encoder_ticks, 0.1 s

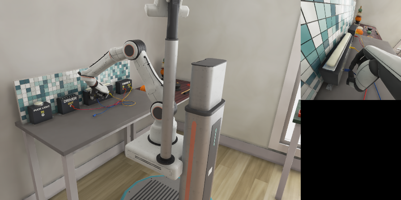R joints -6 26 98 -70 64 123, 718 -83 45, 40 -3 -92, -9 -100 0, 0, tips 22 54 155, 27 77 158, 9 64 89, -15 61 80, -31 59 72. Torso joints 327. Base. Camera -514 909 615, 55 -76 -35, -80 -60 2
1977,2341,3166,1249,2782,3448,0,22,54,155,27,77,158,9,64,89,-15,61,80,-31,59,72,327,0,0,2048

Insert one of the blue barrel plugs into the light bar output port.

1976,2347,3157,1249,2782,3445,0,25,61,152,28,69,153,9,64,90,-15,61,80,-30,59,72,327,0,0,2048
